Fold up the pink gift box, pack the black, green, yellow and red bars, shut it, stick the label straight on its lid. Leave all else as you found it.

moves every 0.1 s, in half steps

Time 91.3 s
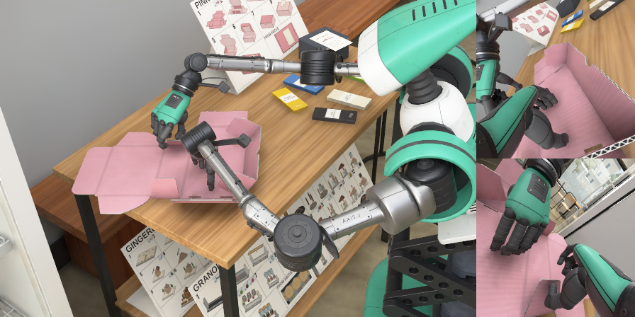C538 R442750586479598492453483413025t516519606i517575607m506544574r491540566l479539560e540724626 L469760561499600500501500400064t514494624i521414625m504415625r488414621l472412609e516733473

R529454569502498499500
R550478572504496499500e539510587
R563494575504496499500e551520595
R566500576504494499500e556520586
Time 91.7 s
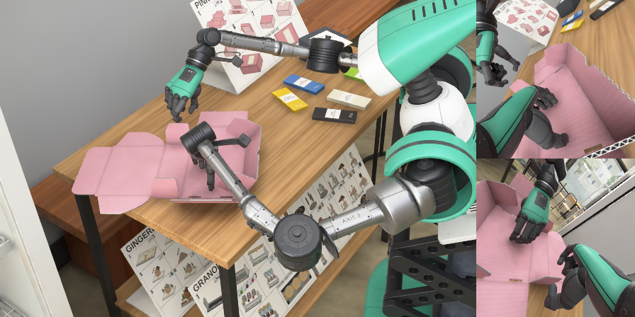C538 R452742601479598494455485412026t516518606i517575607m506544574r491540566l479539560e547724643 L469760561499600500501500400064t514494624i521414625m504415625r488414621l472412609e515733473

R563508575503494500500
R557518577502496503500
R549532581501496504500
R543544583501496504500
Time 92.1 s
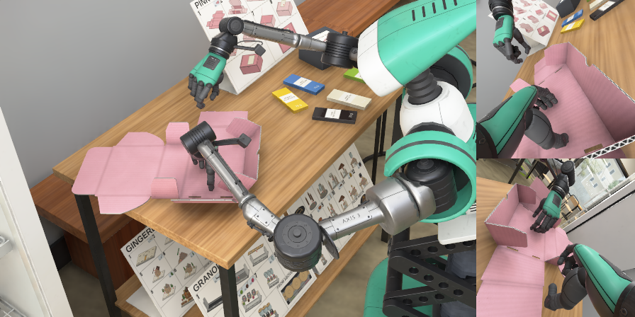C538 R465744618475597495458485410026t516518606i517575607m506544574r491540566l479539560e560730658 L469760561499600500501500400064t514494624i521414625m504415625r488414621l472412609e515733473

R538552580499496506500
R532556572499498506500
R522564549500498503500e546520525
R509570524e530518512
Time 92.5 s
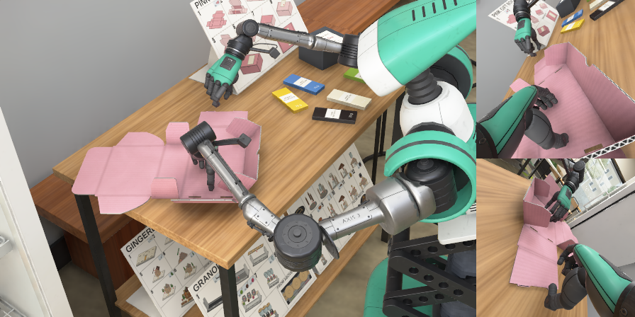C538 R473755632471596494461483410026t516518606i517575607m506544574r491540566l479539560e573736665 L469760561499600500501500400064t514494624i521414625m504415625r488414621l472412609e515733473

R499552508
hold
hold
hold
R494508499
